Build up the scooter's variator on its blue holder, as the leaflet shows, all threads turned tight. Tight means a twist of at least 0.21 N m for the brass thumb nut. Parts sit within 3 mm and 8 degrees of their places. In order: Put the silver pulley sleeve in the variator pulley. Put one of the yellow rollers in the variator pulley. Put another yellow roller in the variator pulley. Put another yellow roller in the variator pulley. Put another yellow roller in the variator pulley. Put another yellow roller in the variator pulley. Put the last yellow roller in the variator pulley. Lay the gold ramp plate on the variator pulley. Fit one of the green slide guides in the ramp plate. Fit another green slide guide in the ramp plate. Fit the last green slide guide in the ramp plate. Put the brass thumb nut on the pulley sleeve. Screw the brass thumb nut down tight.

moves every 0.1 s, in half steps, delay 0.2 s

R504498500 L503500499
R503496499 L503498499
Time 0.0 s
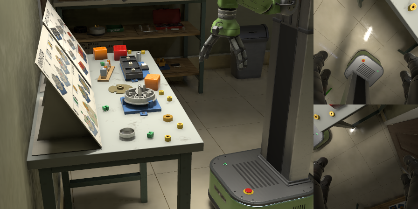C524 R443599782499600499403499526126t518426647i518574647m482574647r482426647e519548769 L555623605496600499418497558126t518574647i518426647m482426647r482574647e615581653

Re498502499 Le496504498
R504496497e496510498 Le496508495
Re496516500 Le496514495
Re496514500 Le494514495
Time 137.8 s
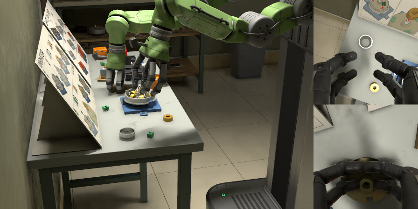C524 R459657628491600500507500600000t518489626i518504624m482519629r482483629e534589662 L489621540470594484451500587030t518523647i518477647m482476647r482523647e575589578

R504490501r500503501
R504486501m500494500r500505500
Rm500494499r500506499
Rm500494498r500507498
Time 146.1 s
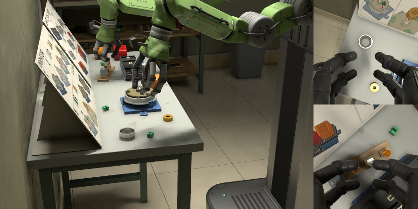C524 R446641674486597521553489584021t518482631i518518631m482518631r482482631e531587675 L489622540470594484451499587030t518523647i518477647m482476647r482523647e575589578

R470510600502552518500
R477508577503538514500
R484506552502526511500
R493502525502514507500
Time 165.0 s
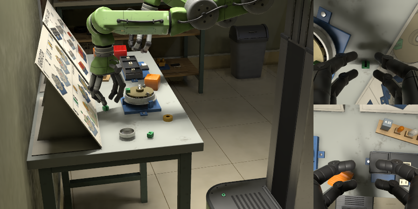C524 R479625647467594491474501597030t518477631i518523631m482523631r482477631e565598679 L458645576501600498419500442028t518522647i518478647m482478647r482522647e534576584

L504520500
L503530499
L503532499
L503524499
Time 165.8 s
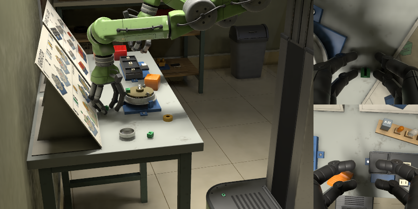C524 R479626647468594491474500597030t518477631i518523631m482523631r482477631e565598679 L457652576502600498419500442028t518522647i518478647m482478647r482521647e533576584

Lt500495500i500505500m500506500r500494500
Lt500495500
Lt500495500i500505500m500505500r500494500
Lt500499500i500501500m500502499r500498499
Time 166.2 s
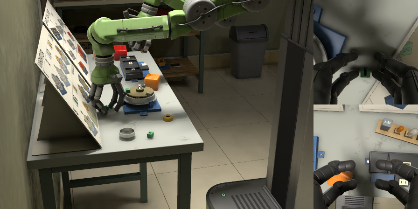C524 R479626647467594491474500597030t518477631i518523631m482523631r482477631e565598679 L457653576501600498418500442023t518519647i518480647m482482647r482519647e533576584

Lt500494497i500508497m500510496r500491496
Lt500490496i500515494m500517493r500484493
Lt500488495i500518493m500520492r500481492
Lt500491496i500514494m500521490r500479491
L504492500t500496498i500506497m500519492r500481492
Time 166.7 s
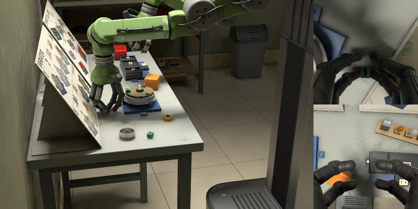C524 R479626647467594491474500597030t518477631i518523631m482523631r482477631e565598679 L457652576501600498418500442006t518511644i518489644m482485646r482515646e533576584

L504484500t500507504i500490505m500500501r500500501
L504482501
Lt500506503
hold
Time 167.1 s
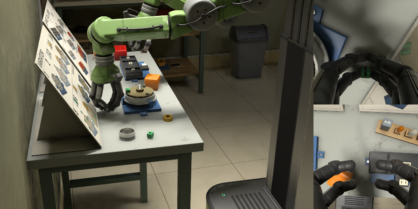C524 R479626647468594491474500597030t518477631i518523631m482523631r482477631e565598679 L458651576501600498418500442000t518509644i518494643m482485647r482515646e533577584

Lm500502499
Lr500497499
hold
Lm500502499
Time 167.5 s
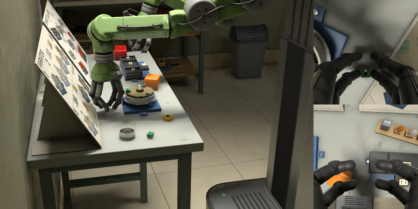C524 R479626647467594491474500597030t518477631i518523631m482523631r482477631e565598679 L458650576501600498418500442012t518514647i518486647m482484647r482516647e533576584

L505498498m500503499r500497499
Lr500496499
hold
hold
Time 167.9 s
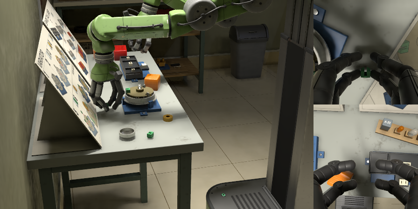C524 R479626647467594491474500597030t518477631i518523631m482523631r482477631e565598679 L458650576501600498418500442013t518514647i518486647m482484647r482516647e533576584

L508486501r500496499
L516472502500498500500m500504498
L535450503500496500500
L556438504501494498500
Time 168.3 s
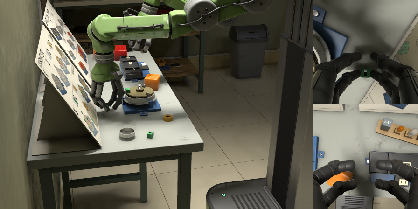C524 R479626647468594491474500597030t518477631i518523631m482523631r482477631e565598679 L458650576501600498419500442013t518514647i518486647m482484647r482515647e534577584

L578436504501494498500m500504499
L592442505501494498500m500505499r500495498
L603456505501494498500
L605472506499494497500
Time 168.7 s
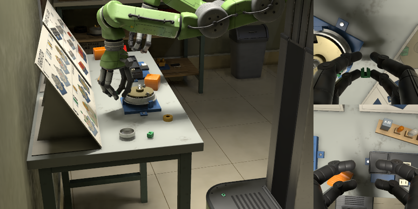C524 R479626647468594491474500597030t518477631i518523631m482523631r482477631e565598679 L468638576501600498421499439013t518514647i518486647m482485646r482515647e544583585

L591494507500494496500r500495498
L571512506
L542520503501498496500m500506498
L519518501r500495498
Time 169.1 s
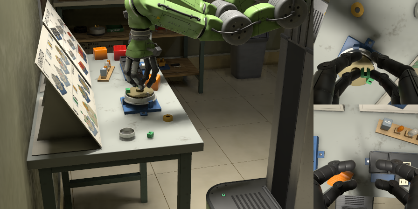C524 R479625647468594491474500597030t518477631i518523631m482523631r482477631e565598679 L488632577500600498423498436013t518514647i518486647m482484647r482515647e562589586

L506510500
hold
hold
Lm500507498r500494498
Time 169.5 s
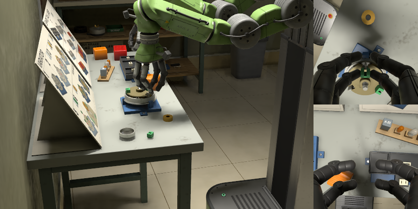C524 R479626647468594491474500597030t518477631i518523631m482523631r482477631e565598679 L493635578501600498424500435013t518514647i518486647m482485647r482515647e567592586

hold
L502502501498498499500
L500508500
L500510500498500499500
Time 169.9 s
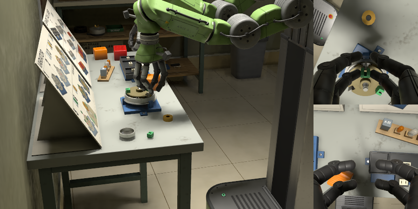C524 R479625647467594491474500597030t518477631i518523631m482523631r482477631e565598679 L494636578502600498424500435013t518514647i518486647m482485647r482515647e567592586

L502508501
L504506501m500507497
L504504501
L502504501m500508497
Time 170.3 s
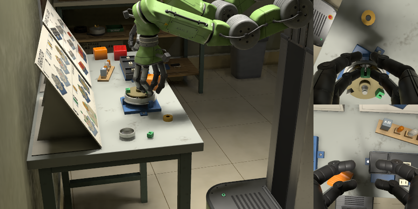C524 R479626647468594491474500597030t518477631i518523631m482523631r482477631e565598679 L493637578502600497424500435013t518514647i518486647m482485647r482515647e567593587

hold
L502504501
Lr500493498
L502502501
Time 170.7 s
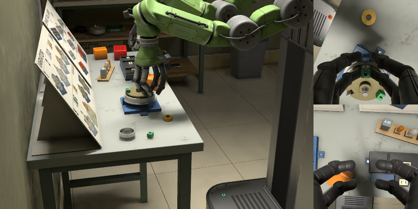C524 R479625647467594491474500597030t518477631i518523631m482523631r482477631e565598679 L493638578502600497424500435013t518514647i518486647m482485646r482515647e567593587

hold
Lr500492498
hold
Lt500503500i500497500m500505498r500495498
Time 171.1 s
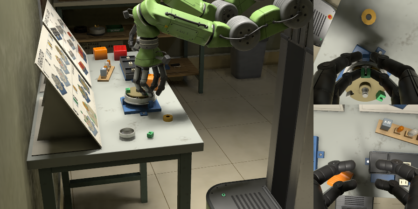C524 R479626647467594491474500597030t518477631i518523631m482523631r482477631e565598679 L493639578502600497424500435013t518514647i518486647m482485646r482515647e567594587

Lt500506500i500494500m500500499r500499498
Li500494500m500499499r500500498
Lm500499499r500501499
Lm500499499r500501499
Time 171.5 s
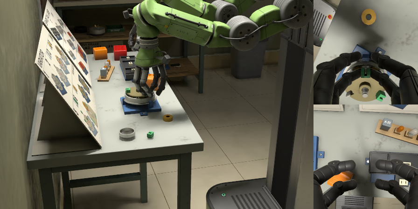C524 R479626647467594491474500597030t518477631i518523631m482523631r482477631e565598679 L493639578502600497424500435018t518517647i518484647m482485646r482516647e567594587

Lm500498500r500502500
Lm500497501r500503501
Lm500497501r500503501
hold
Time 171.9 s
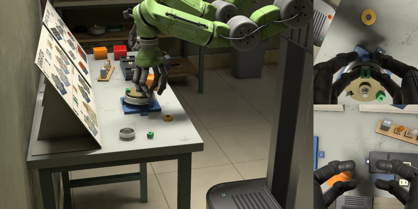C524 R479626647467594491474500597030t518477631i518523631m482523631r482477631e565598679 L493639578502600497424500435025t518520647i518480647m482483645r482517645e567594587

hold
L503488499
L504478495500498500500
L503472475498494495500
L504474450495488492500t500501500i500499500m500498500r500502500
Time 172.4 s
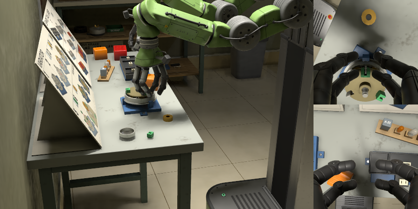C524 R479626647467594491474500597030t518477631i518523631m482523631r482477631e565598679 L493638578502600497424500435025t518520647i518479647m482480646r482520646e567593587

L505488414492480486500
L509508388489472483500
L508520379488470480500
L507522381486470482500
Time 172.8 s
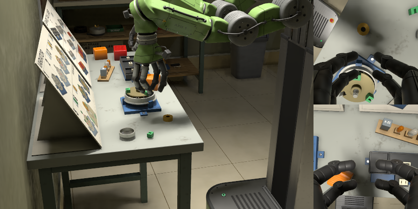C524 R479625647467594491474500597030t518477631i518523631m482523631r482477631e565598679 L494634568508600494430502429026t518521647i518479647m482479646r482521646e563589583

L508526385485472483500
L509528394484474485500
L508524417485480488500
L505518442488486491500
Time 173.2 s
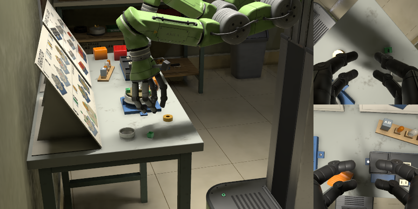C524 R479626647467594491474500597030t518477631i518523631m482523631r482477631e565598679 L495639543523597489447503415027t518521647i518479647m482478646r482522646e554585574

L503510469
hold
L503498503497500501500
L503498503
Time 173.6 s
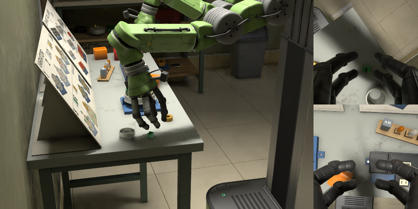C524 R479626647467594491474500597030t518477631i518523631m482523631r482477631e565598679 L496643529531594486457501410027t518521647i518479647m482478646r482522646e549583568

hold
hold
L501506503
L501514503
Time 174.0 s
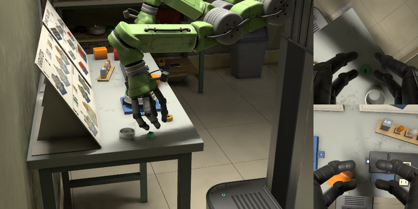C524 R479625647467594491474500597030t518477631i518523631m482523631r482477631e565598679 L497643529531594485457500410027t518521647i518479647m482478646r482522646e549583568

L501524503
L502532501
L501530503
L502520501
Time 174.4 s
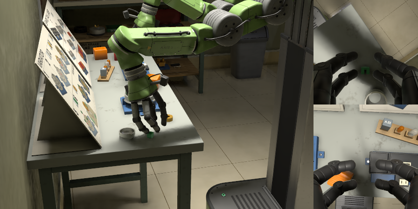C524 R479625647467594491474500597030t518477631i518523631m482523631r482477631e565598679 L496647530531594485457500410027t518521647i518479647m482478646r482522646e549584568

hold
L504502501
hold
Lt500497500i500503500m500502500r500498500
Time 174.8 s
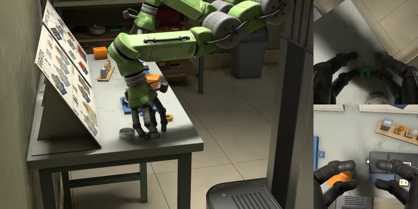C524 R479626647467594491474500597030t518477631i518523631m482523631r482477631e565598679 L496651529531594485457500410027t518521647i518479647m482478646r482522646e548586568

Lt500494500i500505500m500504500r500496500
Li500505500m500504500r500496500
Lt500496500i500505500m500504500r500496500
Lm500504500r500496500
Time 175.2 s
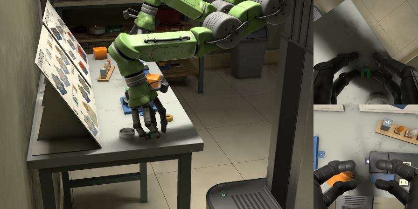C524 R479626647467594491474500597030t518477631i518523631m482523631r482477631e565598679 L496651530531594485457500410020t518517647i518482647m482481646r482519646e548586568

Lt500495498i500507497m500506498r500494498
Lt500499500i500501500m500501500r500499500
Lm500502500r500498500
L502496501t500502501r500498501
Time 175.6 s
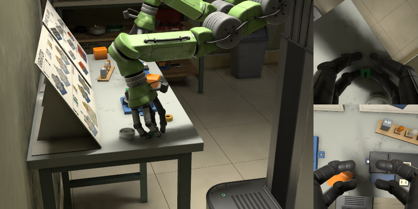C524 R479626647467594491474500597030t518477631i518523631m482523631r482477631e565598679 L496651530531594485457500410009t518513646i518488646m482484646r482516646e548586568

L502488501
L501482503m500503500
L503486503r500497499
hold
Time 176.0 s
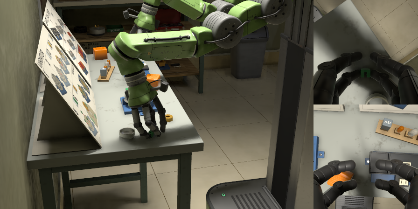C524 R479626647467594491474500597030t518477631i518523631m482523631r482477631e565598679 L496650529531594485457500410012t518514647i518486647m482484647r482516647e548586568

L502496501m500503499
Lr500497499
Lm500504499r500496499
hold
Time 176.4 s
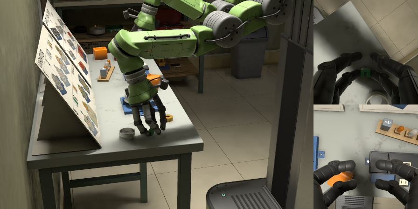C524 R479625647467594491474500597030t518477631i518523631m482523631r482477631e565598679 L496649530531594485457500410012t518514647i518486647m482484647r482516647e549585568

L501492509502506501500
L500484522503514503500r500496498
L498474544505528504500m500505498
L496464567505544504500
L493458585505556504500r500496498
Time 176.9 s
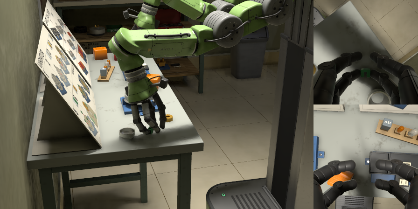C524 R479626647468594491474500597030t518477631i518523631m482523631r482477631e565598679 L496648531529594485453501412012t518514647i518486647m482484647r482515647e550586569

L491458595504562506500r500495498
L488458605505568504500m500505498
L486458610503570503500
Re498502499 L484460614501572503500e526484551
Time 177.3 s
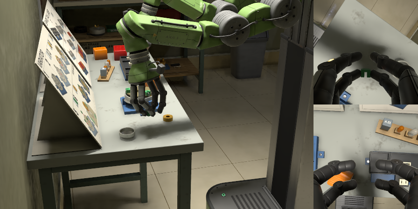C524 R479626647468594491474500597030t518477631i518523631m482523631r482477631e565598679 L494640547519596479424500435012t518514647i518486647m482485647r482515646e557587579

L483466618497574501500r500494499
L483472616496572500500
L486482615494568500500
L487494602492560499500
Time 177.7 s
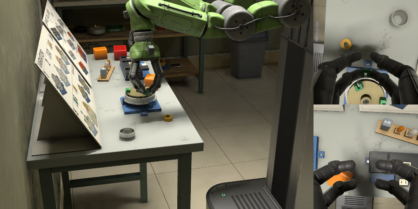C524 R479625647467594491474500597030t518477631i518523631m482523631r482477631e565598679 L490632570504596473402499480012t518514647i518486647m482485647r482516647e564585589

L489512586492550499500m500506498r500494498
L492522559494536500500
L497522531497520501500r500493498
L500516511500508500500
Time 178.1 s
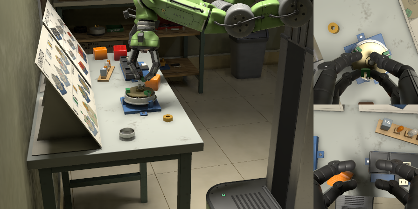C524 R479626647467594491474500597030t518477631i518523631m482523631r482477631e565598679 L487631591492594468403500524012t518514647i518486647m482485647r482515647e566586597

Lr500493497
hold
hold
Lm500507498
